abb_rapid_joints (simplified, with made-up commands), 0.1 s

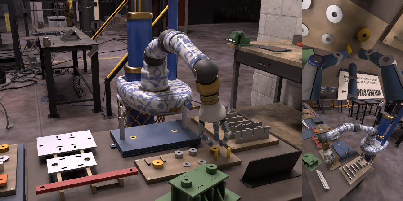R joints 12 64 13 40 2 78 -91, 693 -33 909, 0 23 -97, 10 97 22, 24, tips 0 -20 147, 17 10 147, -18 10 147. Torso joints 519. Base. Camera 1513 -588 1388, -88 34 -33, 36 93 0
MoveAbsJ [12.4,64.0,12.7,40.5,1.6,77.9,-91.0], v10, fine, tool0;
g_MoveTo 24.1;
Set_thumb [0.0,-19.8,146.5];
Set_index [17.5,10.0,146.7];
Set_middle [-17.5,10.1,146.7];
Set_torso [519.5];
Set_base [0.0,0.0,0.0];

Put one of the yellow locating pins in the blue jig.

MoveAbsJ [12.5,65.1,12.7,42.0,1.4,75.2,-91.5], v150, fine, tool0;
g_MoveTo 23.4;
Set_thumb [0.0,-18.4,146.5];
Set_index [16.0,9.1,146.7];
Set_middle [-16.0,9.1,146.7];
Set_base [0.2,-0.1,0.0];
